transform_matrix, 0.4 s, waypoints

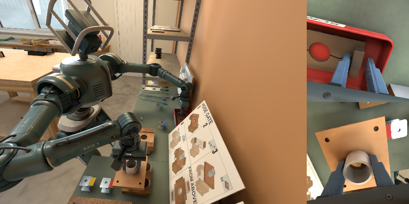R 414 -328 121, 1 1 -100, -98 -19 -1, 43. L 577 223 22, 0 0 -100, -19 98 0, 28. Base. Camera 543 -616 606, -18 83 -53, 97 25 6
right matrix: 0.191 -0.982 0.012 0.414 -0.982 -0.191 0.007 -0.328 -0.005 -0.013 -1.000 0.121; gripper: 0.043
left matrix: -0.983 -0.185 0.002 0.577 -0.185 0.983 0.000 0.223 -0.002 -0.001 -1.000 0.022; gripper: 0.028
base: 0.000 0.000 0.000

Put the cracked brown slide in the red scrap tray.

right gripper: 0.033
left matrix: -0.991 -0.133 0.000 0.562 -0.133 0.991 0.001 0.230 0.000 0.001 -1.000 0.064
